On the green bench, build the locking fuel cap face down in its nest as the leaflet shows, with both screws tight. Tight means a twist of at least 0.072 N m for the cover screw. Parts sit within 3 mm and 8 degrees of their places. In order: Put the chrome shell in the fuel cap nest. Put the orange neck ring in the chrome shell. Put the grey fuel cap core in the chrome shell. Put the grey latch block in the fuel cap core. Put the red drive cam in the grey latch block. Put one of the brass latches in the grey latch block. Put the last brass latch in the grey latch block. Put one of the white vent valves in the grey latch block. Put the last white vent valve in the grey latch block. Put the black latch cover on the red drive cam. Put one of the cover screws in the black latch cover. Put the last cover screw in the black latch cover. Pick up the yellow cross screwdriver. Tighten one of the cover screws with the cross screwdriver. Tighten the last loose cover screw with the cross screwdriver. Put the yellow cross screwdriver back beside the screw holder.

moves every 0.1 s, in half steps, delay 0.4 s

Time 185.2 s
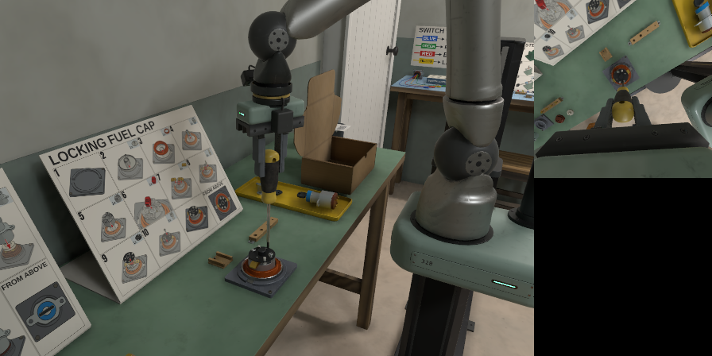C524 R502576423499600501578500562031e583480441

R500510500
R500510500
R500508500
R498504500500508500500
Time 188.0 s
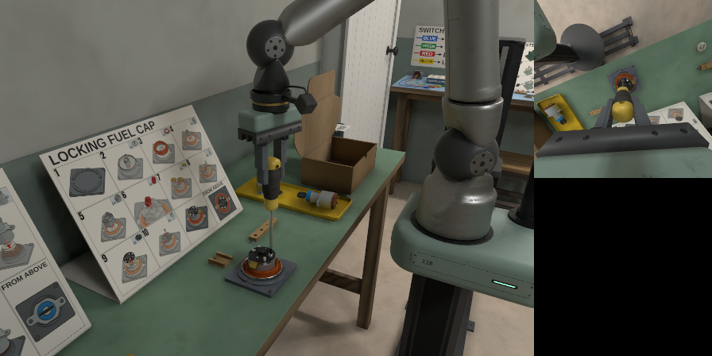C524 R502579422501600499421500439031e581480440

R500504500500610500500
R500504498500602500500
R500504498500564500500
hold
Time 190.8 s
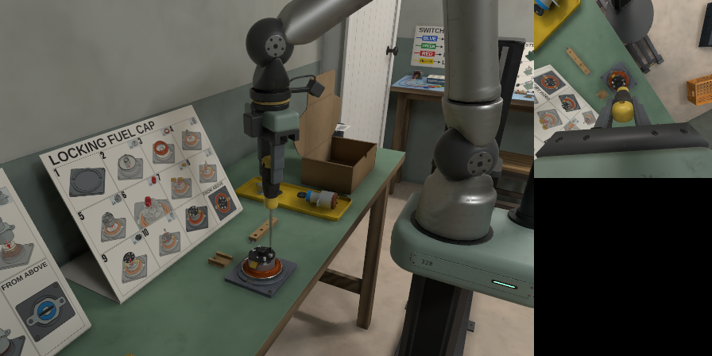C524 R502579422502600501558500419031e580480440

R500500500500388500500
R502500500500388500500
R502500500500396502500
R500506500500436500500
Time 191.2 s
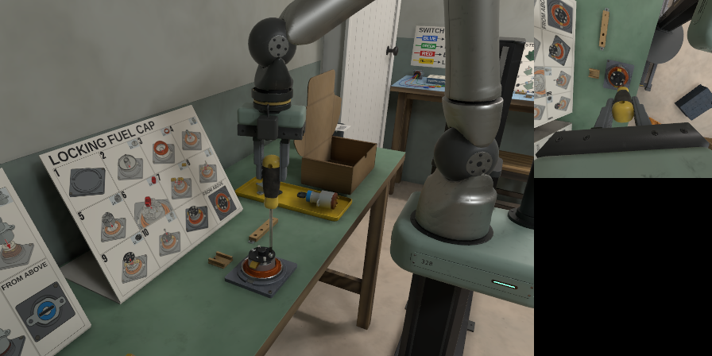C524 R502579422500600502599500490031e581480441

R500510500500486500500
R500508500500542500500
R500504500500586502500
R498504500500604500500
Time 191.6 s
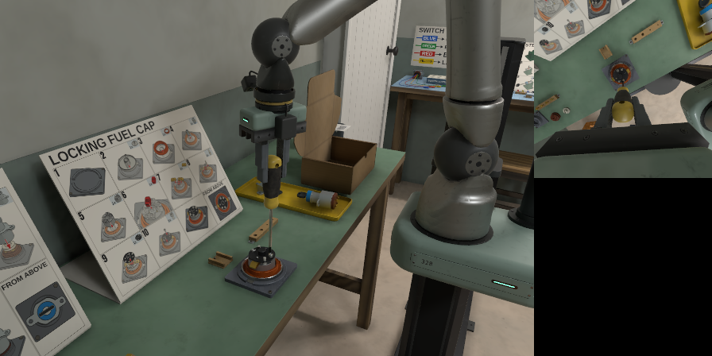C524 R503579422498600501578500563031e582480441

R498504500500608500500
R498504500500610500500
R498504500500610502500
R498504500500610500500
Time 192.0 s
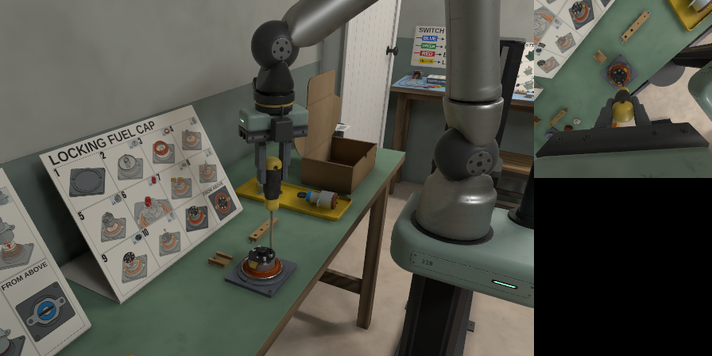C524 R503579422499600502593500538031e582480441

R498504502500610500500
R498504502500610502500e495500505
R500504502500610502500
R498504502500610500500
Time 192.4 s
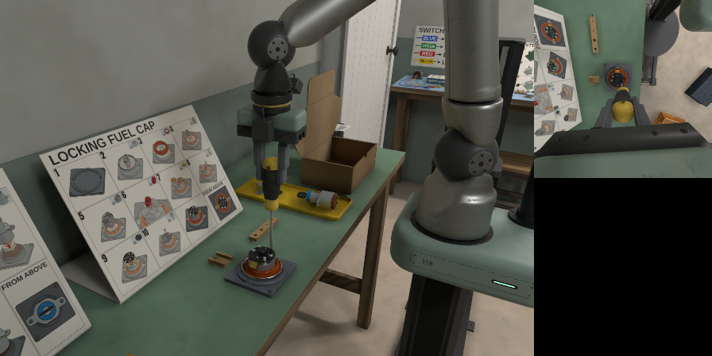C524 R502580422501600502586500450031e581480440

R498504500502610500500
R500504502502610500500
R500504502500610502500
R500504502500610502500
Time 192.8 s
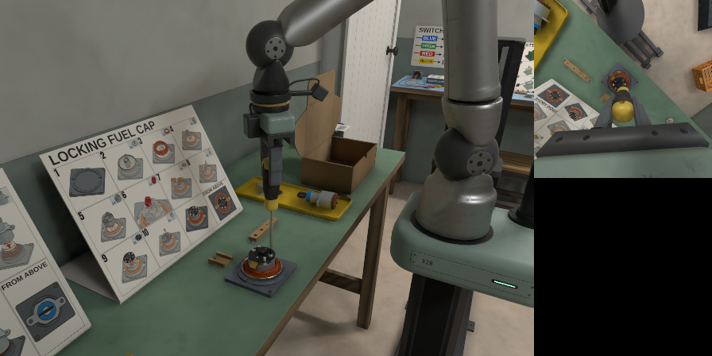C524 R502580422502600500522500402031e580480441

R500504500502610500500
R500504502502610500500
R502504502500610500500
R502504502500610500500
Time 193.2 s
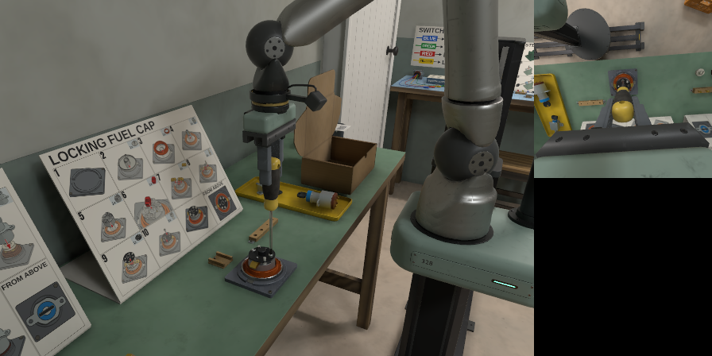C524 R502580422502600499452500412031e580480440

R502504500502610500500
R502504500502610500500
R502504500500610500500
R500504500500610500500
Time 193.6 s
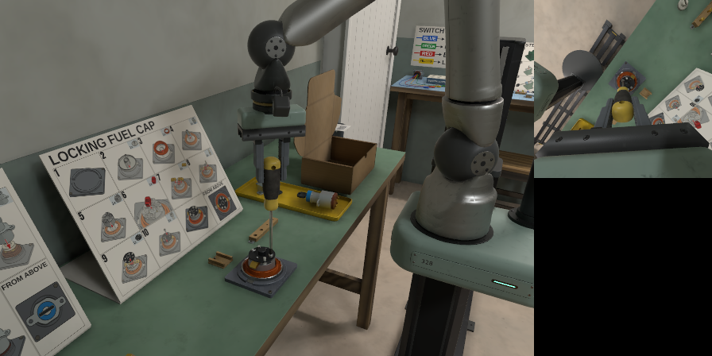C524 R502580423501600498401500485031e581480440

R500504498500602500500
R500504500500564500500
R500504500500524500500
hold
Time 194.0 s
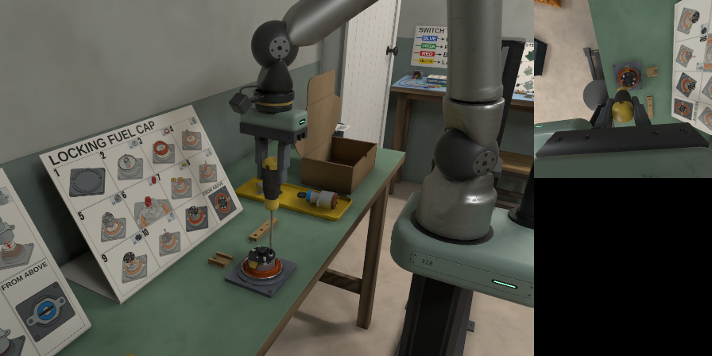C524 R503580423499600498422500562031e582480439

hold
R500498500500496500500
R500494500500486500500
R500492500500448500500
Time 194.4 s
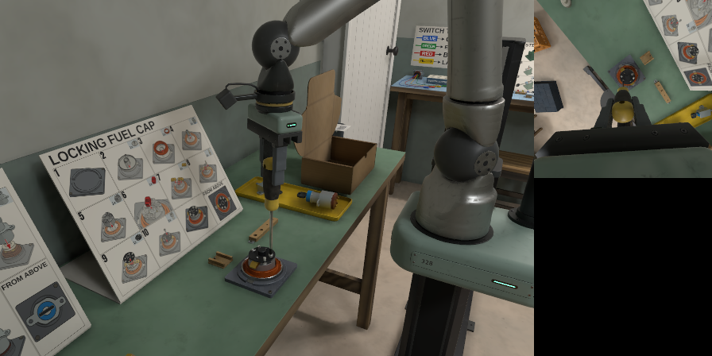C524 R503580423498600499451500587031e583480439

R498496502500410500500
R498500502500392500500
R500500500500390500500
R500500500500390500500
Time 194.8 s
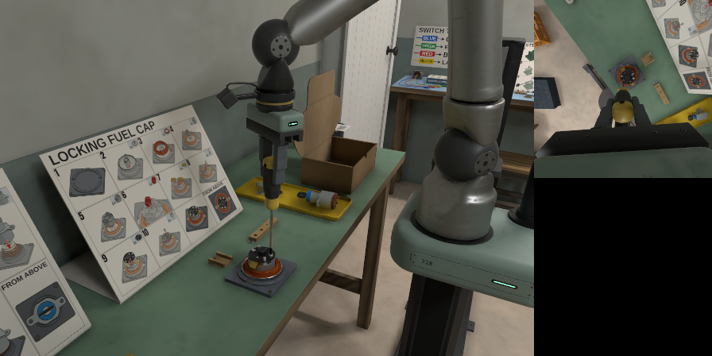C524 R503579422499600499442500582031e583480439

R498500500500388500500
R498500500500388500500
R500500500500388500500
R500500500500388500500
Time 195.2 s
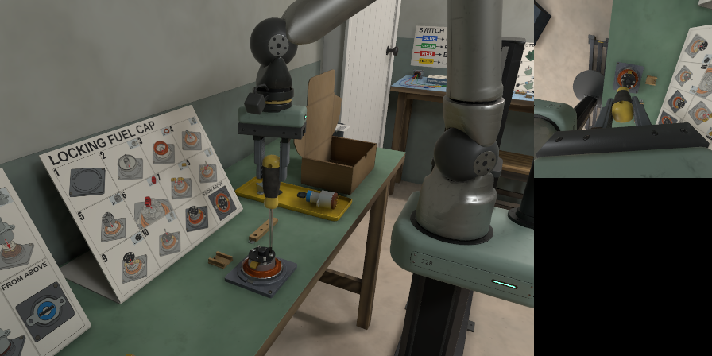C524 R503579423500600498401500515031e582480439

R498498498500388500500
R498498498500390500500e495502507
R500500500500390500500
R500500502500388500500
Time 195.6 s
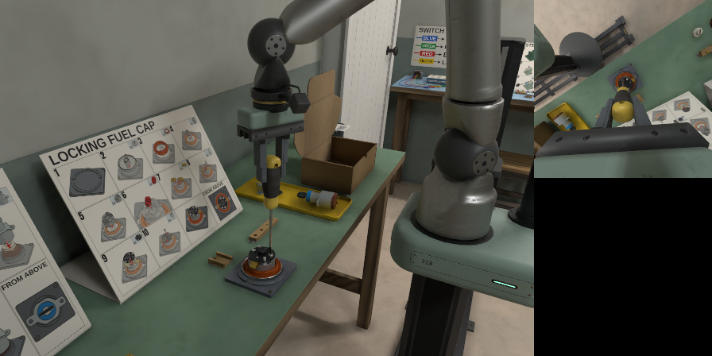C524 R502579423501600499424500435031e581480439

R500500498500388500500
R500500498500390500500
R500500498500388500500
R502500498502388500500
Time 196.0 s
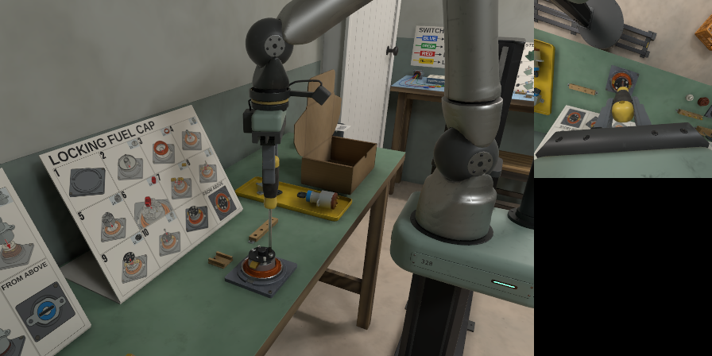C524 R502579423502600500498500400031e581480440

R502498500500390500500
R502498500500388500500
R500500500500388500500
R500500500500388500500
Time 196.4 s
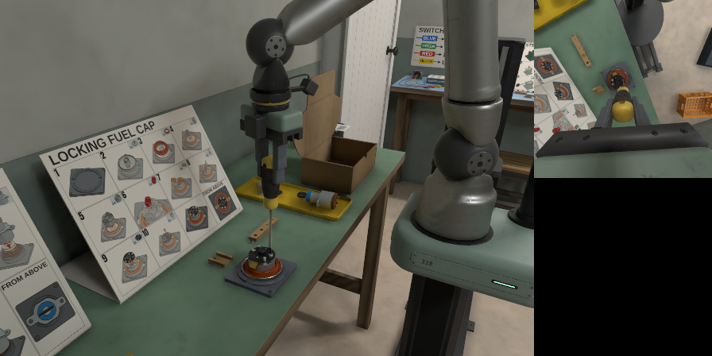C524 R502579422501600501567500426031e580480440

R500500500500396500500
R502506500500436502500
R502510500500486502500
R500506500500544500500
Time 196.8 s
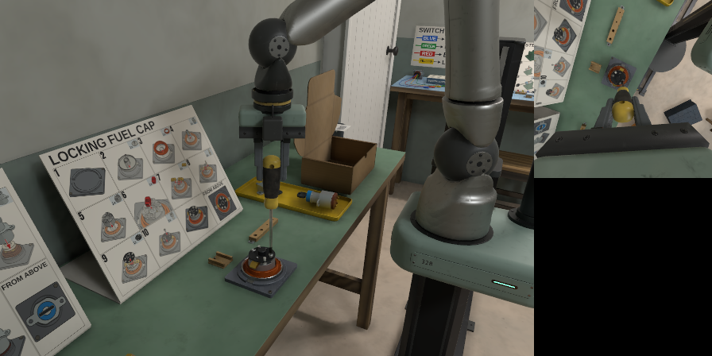C524 R502579422500600502599500511031e581480441

R496504500500590500500
R498504500500610500500
R498504500500614502500
R498504500500614502500
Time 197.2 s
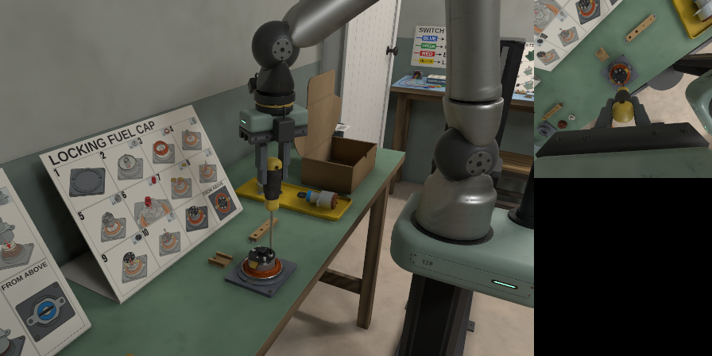C524 R503580422499600502590500543031e582480441

R498504502500616500500
R498504502500616502500
R498504500500614502500
R498504502500614500500
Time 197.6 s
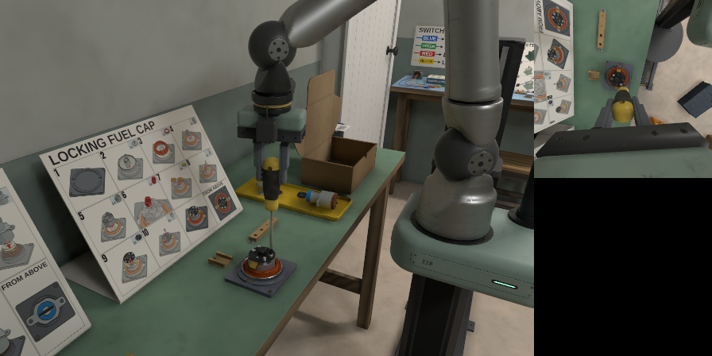C524 R503580422500600502597500474031e581480440

R498504502500614500500
R500504502500616502500
R500504500502616502500
R500504502502614500500
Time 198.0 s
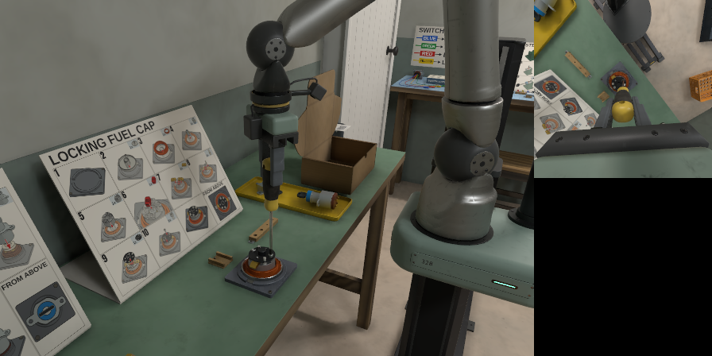C524 R502580422502600501534500406031e580480440

R500504502500614500500
R500504502500616500500
R500504500502614500500
R500504500502614500500
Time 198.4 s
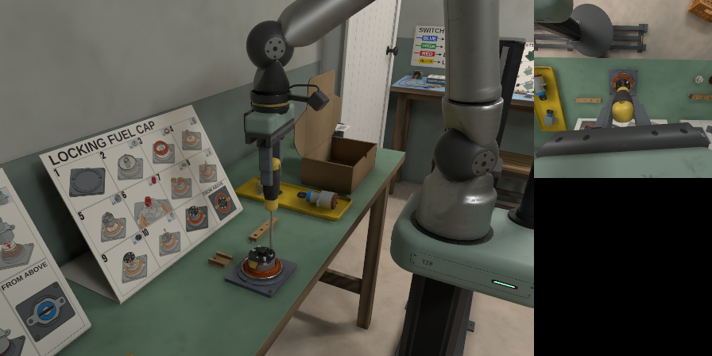C524 R502580422502600499451500413031e580480439

R502504502500616500500
R502504502500616500500
R502504500502614500500e503498506
R502504498502614500500
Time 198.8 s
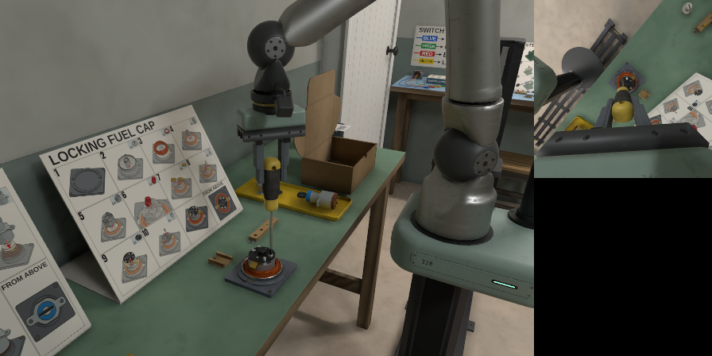C524 R502580422501600498402500479031e581480439

R500504500500608500500
R500504500500568500500
R500504500500524500500
hold
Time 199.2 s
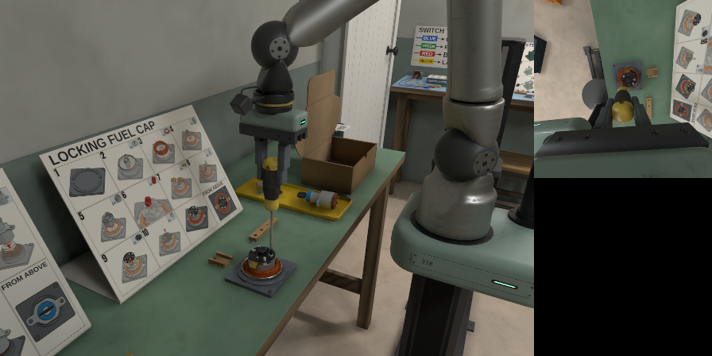C524 R503580422499600499421500561031e582480439

hold
R500498500500498500500
R500494500500486500500
R500494500500448500500
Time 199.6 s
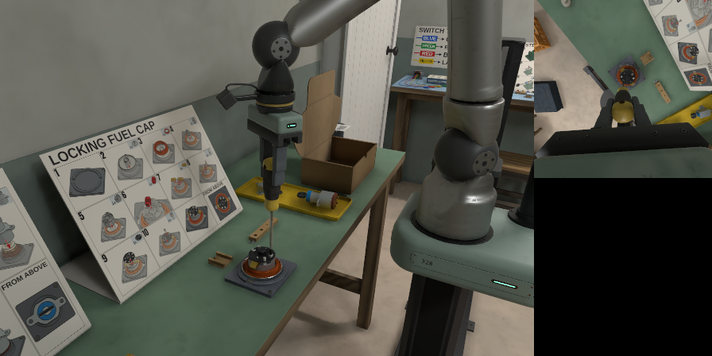C524 R503580422498600499451500587031e583480439

R498496502500410500500
R498498502500392500500
R500500500500390500500
R500500500500388500500
R498500500500388500500
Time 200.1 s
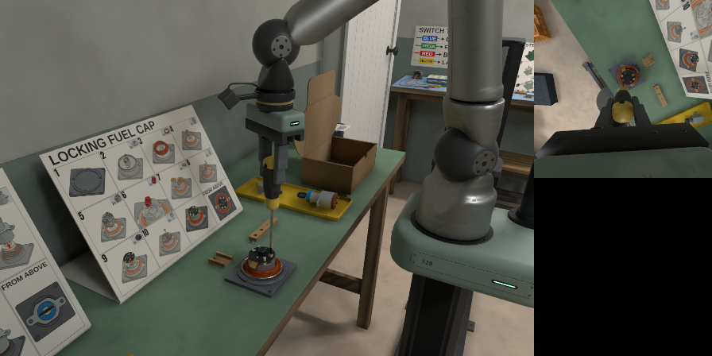C524 R503579422499600499436500576031e583480440

R498500500500390498500
R500500500500390498500
R500500500500388500500
R500498500500388502500
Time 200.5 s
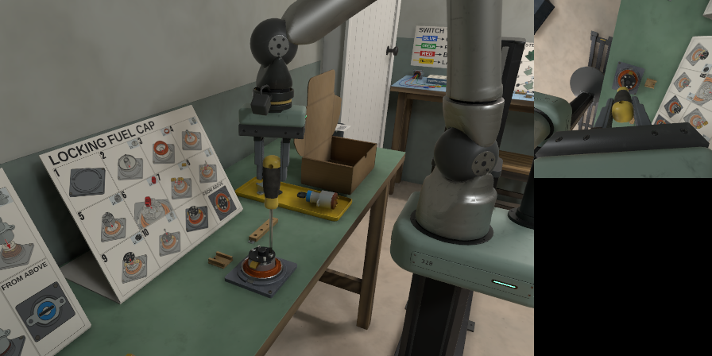C524 R503579423500600498400500504031e582480440

R498498498500388500500
R498500498500388500500
R500500500500388500500
R502500500500388500500
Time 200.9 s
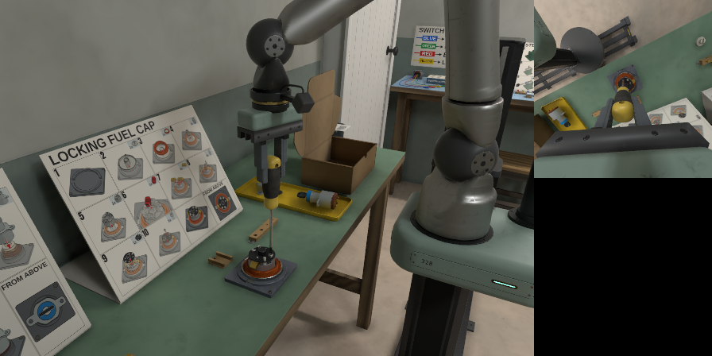C524 R502579423502600499431500428031e581480440

R500500498500388500500
R500500498500390500500
R500500500500390500500
R500500500500388500500
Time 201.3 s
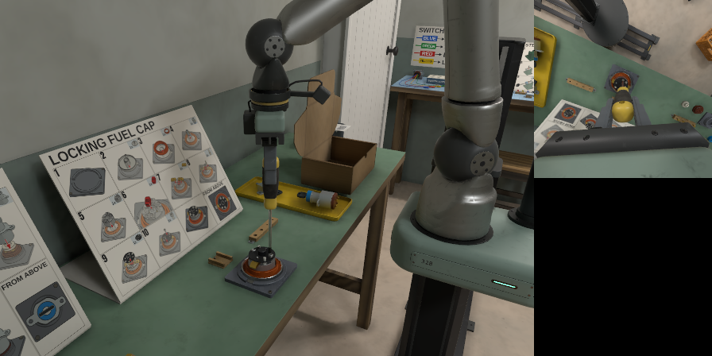C524 R502579422502600500509500400031e581480440

R500498500500388500500
R502498500500388500500
R502500500500388502500
R502502500500396502500
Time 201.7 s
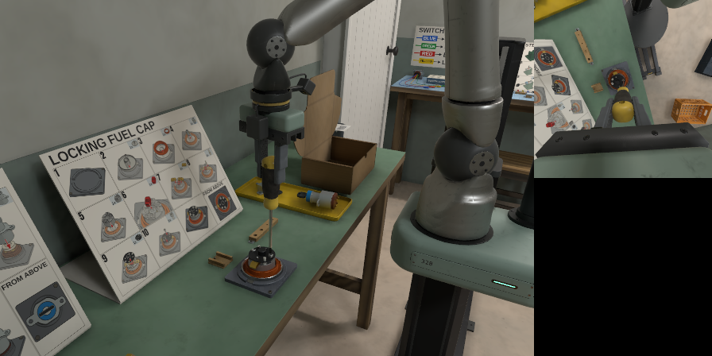C524 R502579422501600501581500441031e581480440

R502506500500436500500
R500510500500486500500
R498506500500544500500
R498504498500590500500
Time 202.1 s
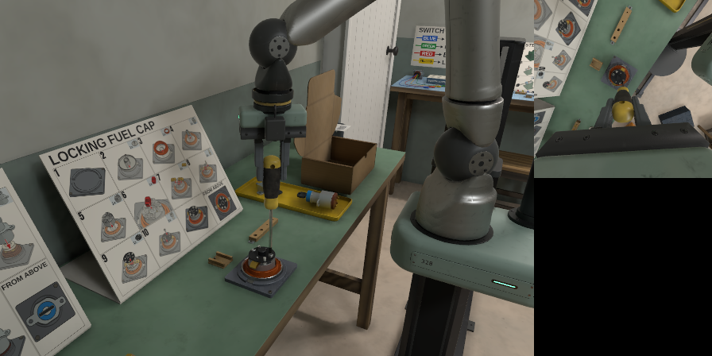C524 R502579422500600502599500512031e582480440

R498504498500610500500
R498504500500614502500e493502505
R498504500500616502500
R498504502498616502500
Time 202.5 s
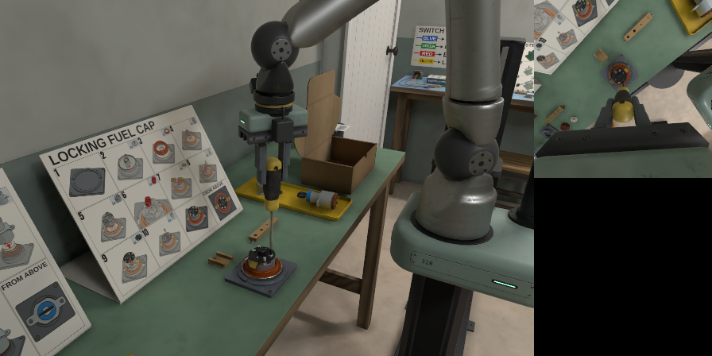C524 R503580422499600502594500535031e581480440

R498504500500614502500
R498504502500614502500
R498504502500614500500
R498504502500614502500
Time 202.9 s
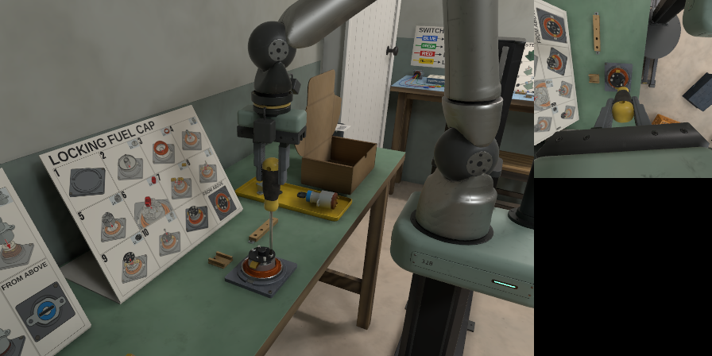C524 R502580422501600502589500454031e580480440

R500504502500614502500
R500504502500616502500
R498504500502616500500
R498504500502614500500
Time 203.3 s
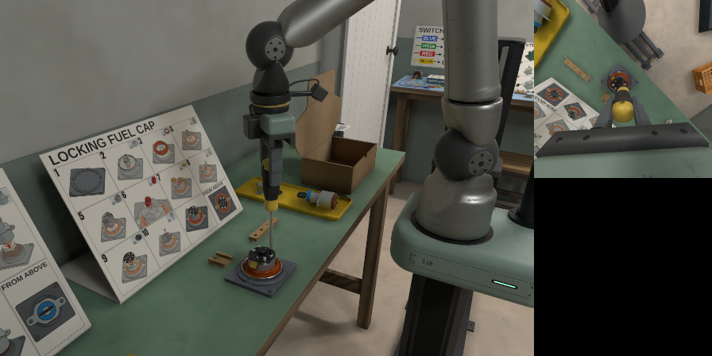C524 R502580422502600500524500403031e580480440

R500504502500614500500
R502504502500614502500
R502504502502616500500
R502504500502616500500
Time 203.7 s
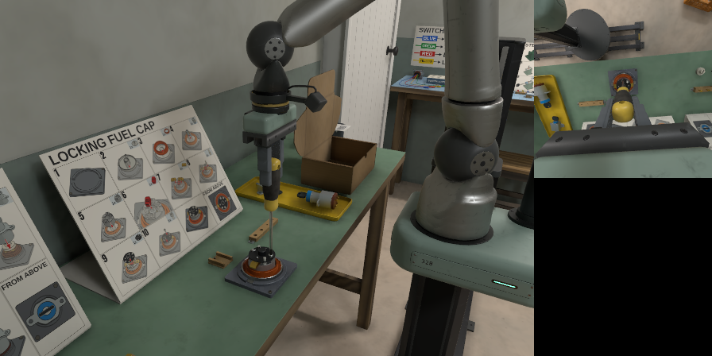C524 R502580422502600499442500419031e580480440

R502504500500614500500
R502504500500614500500
R500504500500614500500
R500504500500606500500
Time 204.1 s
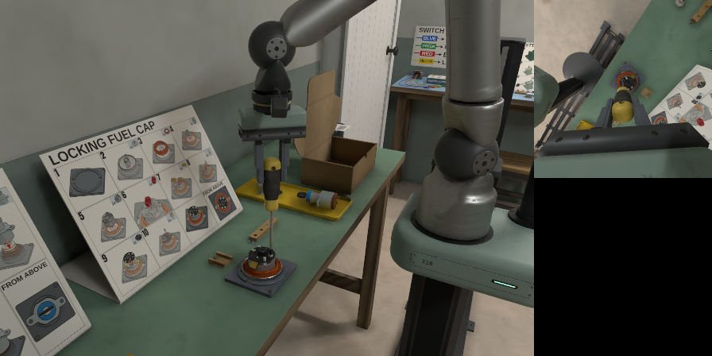C524 R502580422500600498400500490031e581480439

R500504500500568500500
R500504500500526500500
hold
hold
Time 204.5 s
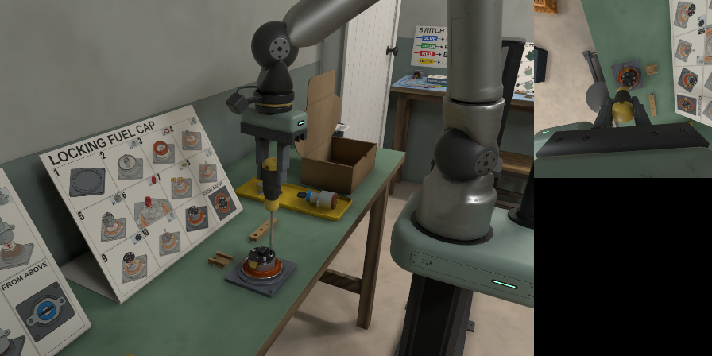C524 R503580423499600498427500569031e582480439

R500498500500498500500
R500494500500486500500
R500494500500448500500
R498496500500410500500
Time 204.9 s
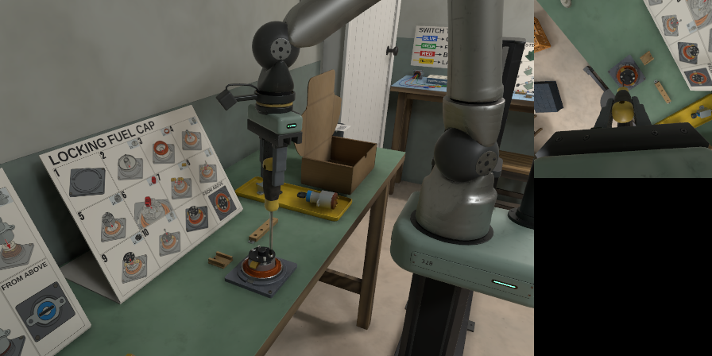C524 R503580422498600499451500587031e583480439

R498498500500392500500
R500500502500388500500
R500500502500388500500
R498500500500390500500
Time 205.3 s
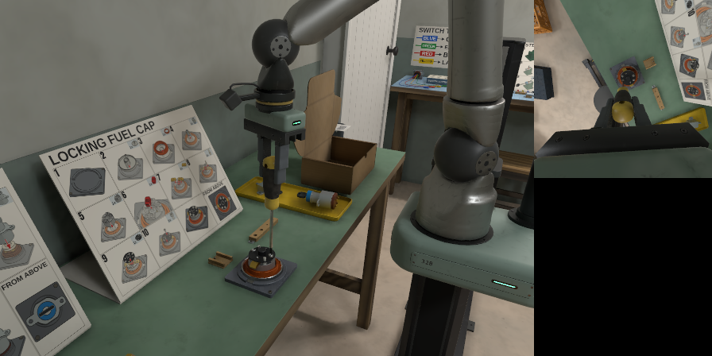C524 R503579422499600498429500570031e583480439

R498500498500390500500
R500500500500388500500
R500500500500388500500
R500500500500388500500
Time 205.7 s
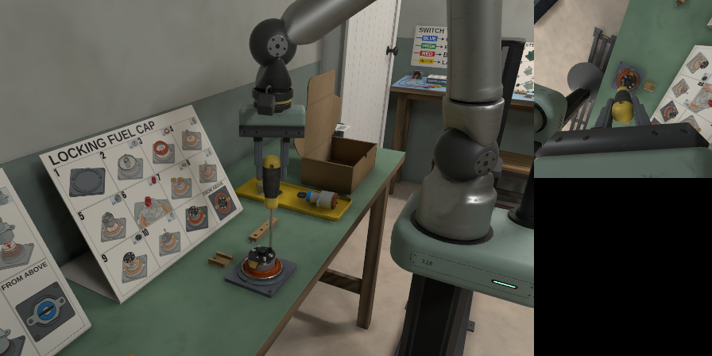C524 R502579423500600498400500493031e582480439

R498498498500388500500
R498498498500388500500e495500507
R500500500500388500500
R500500502500390500500
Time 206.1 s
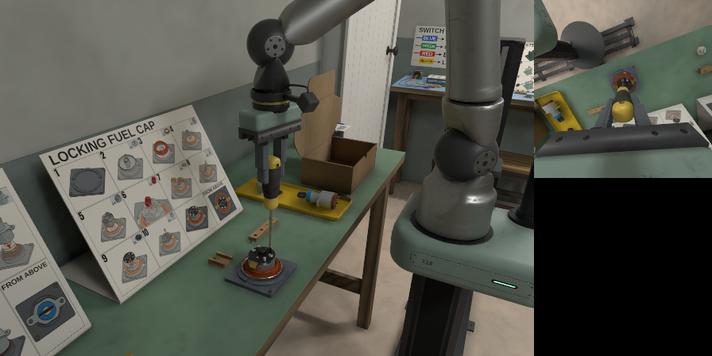C524 R502579422501600499439500421031e581480439

R500500498500388500500
R500500498500388500500
R502500498500390500500
R502500498500390502500
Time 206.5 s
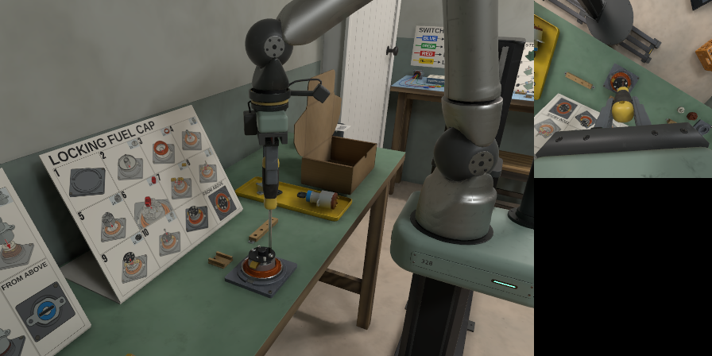C524 R502579422502600500509500400031e580480440

R500498500500388502500
R500498500500388500500
R502500500500388500500
R502502500500396500500
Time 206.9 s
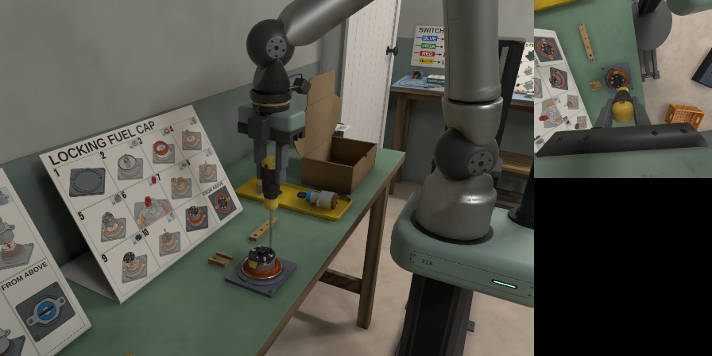C524 R502579422501600501587500450031e580480440

R502506500500436500500
R500510500500486500500
R500506500500544500500
R498504500500590500500
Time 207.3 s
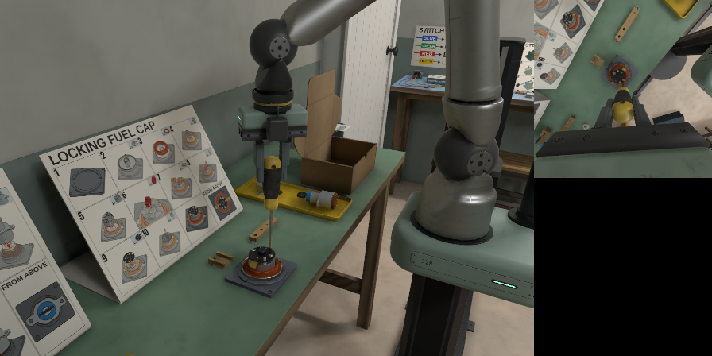C524 R502579422499600501595500532031e581480440

R498504500500610500500
R498504500500614502500
R498504500500614502500
R498504500500614502500
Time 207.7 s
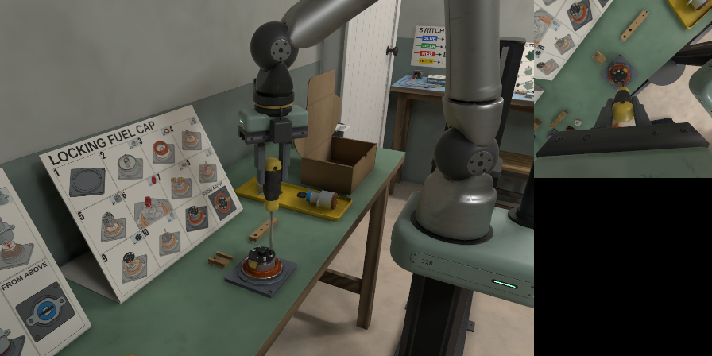C524 R503580422499600502596500526031e581480440

R498504500500616502500
R498504502500616502500
R498502502500614500500
R498502502500612500500
